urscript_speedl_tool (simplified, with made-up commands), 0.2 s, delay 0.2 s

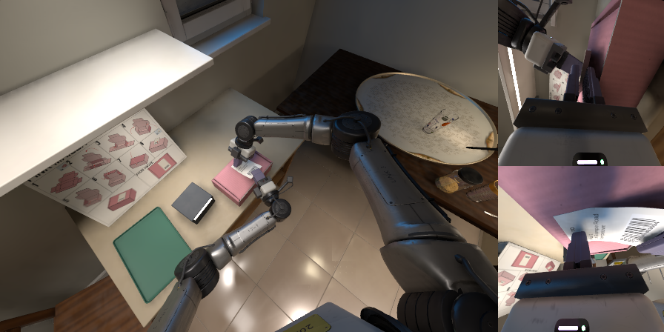R -48 618 352, -25 91 -32, 78 0 -63, 0. L 31 617 300, -48 0 88, 0 100 0, 10. Base. Head -22 61. Camera 1490, 0 88 48, 100 0 0

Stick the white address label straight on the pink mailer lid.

right: speedl(in_tool([0.000, 0.000, 0.000, 0.00, 0.00, 0.00]), a=5)
right: rq_move(254)
left: speedl(in_tool([0.000, 0.000, 0.000, 0.00, 0.00, 0.00]), a=5)
left: rq_move(227)
set_base([0.000, 0.000, 0.00])
set_head([0.00, 0.00])
